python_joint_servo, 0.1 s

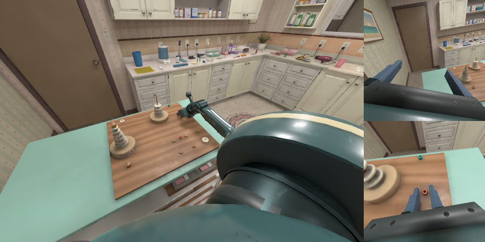R joints 11 42 5 86 -136 50 -5, 570 -492 889, 78 -4 -63, -5 -100 1, 25. L joints -3 58 69 136 -84 72 -14, 338 367 1315, 93 -35 -7, -35 -86 -38, 110. Torso joints 424. Base. Head -43 40. Camera 91 -58 1362, 56 -52 -64, -68 -73 0
right.servo_j([0.196, 0.732, 0.082, 1.495, -2.370, 0.875, -0.090])
right.gripper.move(0.025)
left.servo_j([-0.048, 1.012, 1.202, 2.373, -1.469, 1.261, -0.237])
left.gripper.move(0.110)
torso.move(0.424)
base.move(0.000, 0.000, 0.000)
head.move(-0.752, 0.698)

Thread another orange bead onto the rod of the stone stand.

right.gripper.move(0.022)
